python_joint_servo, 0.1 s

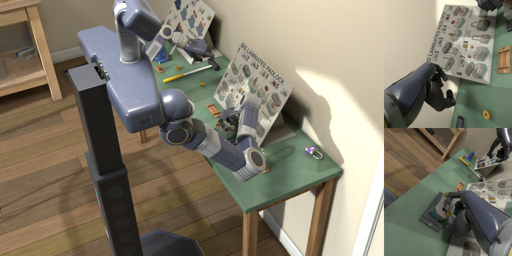R joints 16 50 -75 78 73 -65 -45, 429 74 57, 0 0 -100, -9 100 0, 0, tips 9 36 106, 27 55 107, 6 45 70, -10 42 62, -22 40 56. L joints 81 39 -47 93 72 -76 -75, 496 426 183, 49 13 -86, -64 73 -25, 14, tips 17 -26 106, 17 -68 108, 7 -43 74, -10 -40 66, -22 -39 59. Torso joints 661. Base. Camera -298 -1254 1346, 30 71 -64, 90 -42 -5
right.servo_j([0.284, 0.874, -1.313, 1.358, 1.281, -1.141, -0.792])
right.gripper.move(0.000)
right.move_thumb(0.009, 0.036, 0.106)
right.move_index(0.027, 0.055, 0.107)
right.move_middle(0.006, 0.045, 0.070)
right.move_ring(-0.010, 0.042, 0.062)
right.move_little(-0.022, 0.040, 0.056)
left.servo_j([1.421, 0.673, -0.819, 1.614, 1.263, -1.328, -1.313])
left.gripper.move(0.014)
left.move_thumb(0.017, -0.026, 0.106)
left.move_index(0.017, -0.068, 0.108)
left.move_middle(0.007, -0.043, 0.074)
left.move_ring(-0.010, -0.040, 0.066)
left.move_little(-0.022, -0.039, 0.059)
torso.move(0.661)
base.move(0.000, 0.000, 0.000)

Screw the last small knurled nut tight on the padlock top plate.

right.servo_j([0.282, 0.874, -1.313, 1.357, 1.281, -1.141, -0.791])
right.move_thumb(0.015, 0.042, 0.104)
right.move_index(0.023, 0.050, 0.105)
left.servo_j([1.421, 0.674, -0.819, 1.613, 1.263, -1.328, -1.314])
left.gripper.move(0.015)
left.move_middle(0.007, -0.044, 0.073)
left.move_little(-0.021, -0.040, 0.059)
